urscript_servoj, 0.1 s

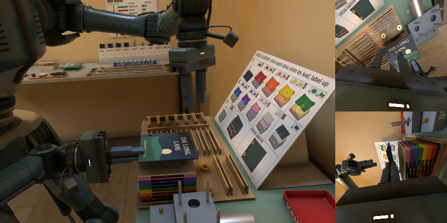R joints 33 30 -98 113 116 72 5, 390 2 119, 93 36 0, 3 -8 -100, 3. L joints 76 26 -69 91 77 -100 36, 498 93 221, 5 -6 -100, -42 -91 3, 38. Torso joints 404. Base. Camera 603 -435 421, -28 88 -39, 96 29 -5
servoj([0.5794, 0.5207, -1.7119, 1.9800, 2.0318, 1.2599, 0.0834]) # right
rq_move(248) # right
servoj([1.3345, 0.4613, -1.2128, 1.5896, 1.3436, -1.7473, 0.6321]) # left
rq_move(167) # left
set_torso([0.404])
set_base([0.000, 0.000, 0.0000])

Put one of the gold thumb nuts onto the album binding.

servoj([0.5786, 0.5143, -1.7168, 1.9777, 2.0273, 1.2666, 0.0615]) # right
rq_move(255) # right
servoj([1.3624, 0.2982, -1.2431, 1.2862, 1.2933, -1.7196, 0.8976]) # left
